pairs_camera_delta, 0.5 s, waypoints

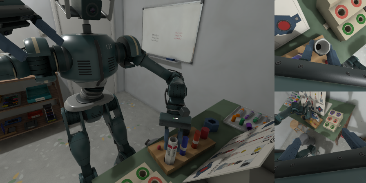R -222 -106 323, 72 64 26, -17 53 -83, 110. L 128 204 510, -12 99 -10, -98 -10 15, 33. Base. Camera 496, 2 -90 -43

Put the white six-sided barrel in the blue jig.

R: position x=+0 y=+0 z=+0 | L: position x=+19 y=-87 z=-26 rotation rx=+0.1 ry=-9.6 rz=-4.5 grip=-11 | base forward=+0 left=+0 turn_left=+0.0
